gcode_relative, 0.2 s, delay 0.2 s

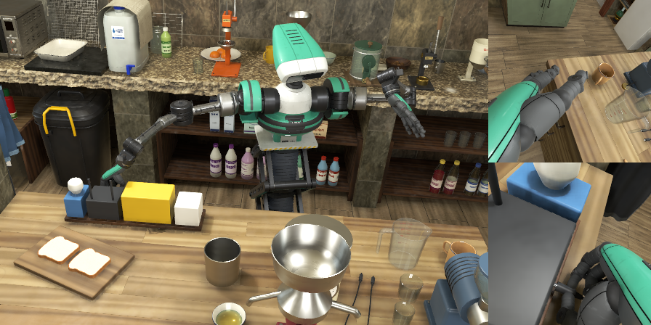R 411 -800 35, 31 6 -95, -28 -95 -15, 0, tips 19 35 106, 19 56 108, 7 45 63, -10 43 55, -22 42 51. L 500 287 334, 63 -50 -58, -38 -86 34, 48, tips 69 -87 87, 34 -144 97, 5 -157 98, -23 -148 94, -49 -123 83. Base. Camera 2040 -572 1209, -83 15 -54, 16 99 3

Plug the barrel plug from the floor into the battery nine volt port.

T1 G91 G1 X1.8 Y-1.0 Z0.4
